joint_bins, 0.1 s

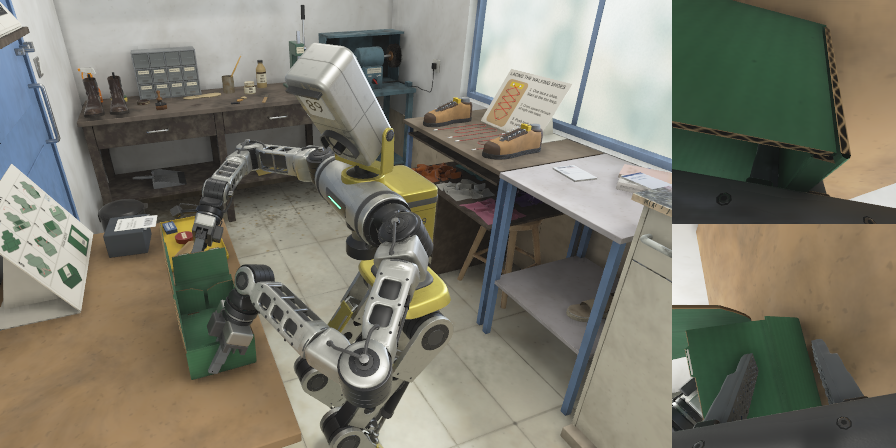R joints 78 62 -81 125 -106 42 -99, 449 -102 929, 46 62 -64, -3 -71 -71, 52. L joints 62 48 -68 124 -133 90 -112, 455 170 856, 49 -1 -87, 0 100 0, 9. Torso joints 329. Base. Camera 488 925 1563, -33 -81 -48, -92 39 -1

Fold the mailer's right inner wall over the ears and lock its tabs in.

128 119 129 129 115 133 141 121 128 128 128 128 128 128 128 19 128 128 128 128
